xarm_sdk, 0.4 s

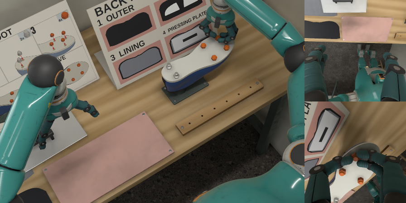R 617 -359 139, 0 0 -100, -78 -63 0, 7, tips 0 -14 129, 12 11 131, -12 10 132. L 455 224 357, 0 0 -100, 0 -100 0, 126, tips 0 75 145, 12 -74 147, -12 -74 147. Base. Camera -151 303 1386, 46 -24 -85, -52 -86 -4
right.set_servo_cartesian([617.1, -358.7, 139.3, -179.9, 0.2, -51.0])
right.set_gripper_position(46)
right.move_thumb(0.0, -13.5, 129.3)
right.move_index(11.5, 10.6, 131.5)
right.move_middle(-11.5, 10.3, 132.0)
left.set_servo_cartesian([455.0, 223.6, 357.3, 179.9, -0.1, 0.0])
left.set_gripper_position(850)
left.move_thumb(0.0, 75.1, 145.4)
left.move_index(11.5, -74.1, 146.5)
left.move_middle(-11.5, -74.1, 146.5)
base.move(0.0, 0.0, 0.0)

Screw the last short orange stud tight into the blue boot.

right.set_servo_cartesian([617.6, -358.7, 142.8, -179.7, -0.1, -17.6])
right.set_gripper_position(128)
right.move_thumb(0.0, -19.5, 129.4)
right.move_index(11.5, 17.2, 131.2)
right.move_middle(-11.5, 18.1, 131.2)
